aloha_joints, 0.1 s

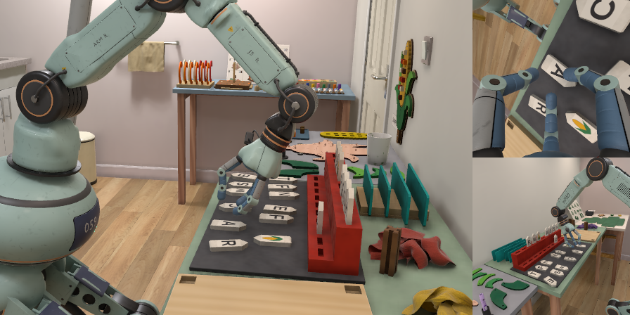R joints 8 34 90 -3 75 -6, 394 -79 804, -50 0 -87, 87 -2 -50, 39, tips 0 -27 146, 24 14 146, -24 14 146. Torso joints 155. Base. Camera 527 -1133 1204, -12 95 -27, 99 13 2
[0.148, 0.586, 1.576, -0.044, 1.300, -0.112, 0.27, 0.000, -0.027, 0.146, 0.024, 0.014, 0.146, -0.024, 0.014, 0.146, 0.155, 0.000, 0.000, 0.000]

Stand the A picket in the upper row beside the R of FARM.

[0.146, 0.600, 1.577, -0.043, 1.292, -0.111, 0.27, 0.000, -0.027, 0.146, 0.024, 0.014, 0.146, -0.024, 0.014, 0.146, 0.156, 0.000, 0.000, 0.000]
